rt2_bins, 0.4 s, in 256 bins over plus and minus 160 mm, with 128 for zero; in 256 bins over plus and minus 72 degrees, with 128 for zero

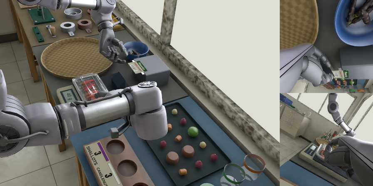R 322 -146 837, -13 47 -88, 0 88 47, 0, tips 33 78 94, 26 110 122, 5 40 64, -11 37 59, -27 36 54. L 508 129 824, 23 -97 -7, 38 2 92, 8, tips 15 -30 124, 22 -62 125, 5 -43 74, -11 -40 66, -27 -37 59. Base. Camera 101 -697 1432, 39 65 -65, 88 -47 6

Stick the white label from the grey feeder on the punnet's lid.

0 128 128 128 128 128 128 255 128 128 128 128 128 128 128 128 128 128 128 128 128 128 128 128 128 125 128 132 131 235 128 128 128 128 128 128 128 128 128 128 128 128 128 128 128 128 128 128
